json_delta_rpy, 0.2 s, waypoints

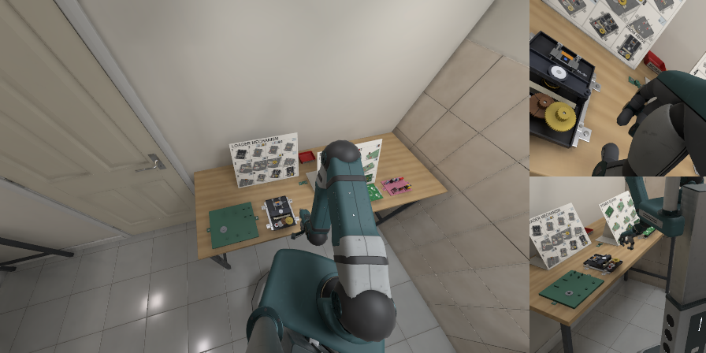R 375 128 92, 7 3 -100, 94 33 7, 15, tips 17 25 107, 18 67 108, 6 43 74. Base. Head 20 56. Camera 6 198 1004, 52 19 -83, 35 -94 0

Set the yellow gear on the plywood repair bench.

{"arm": {"position": {"x": 9.1, "y": 40.2, "z": -7.3}, "rotation": {"roll": -1.1, "pitch": 2.8, "yaw": 5.7}, "grip": 0.08, "thumb": {"thumb_x": 0.4, "thumb_y": 7.3, "thumb_z": -3.0}, "index": {"index_x": 1.5, "index_y": -8.0, "index_z": -3.5}, "middle": {"middle_x": 0.0, "middle_y": 0.0, "middle_z": -1.5}}}
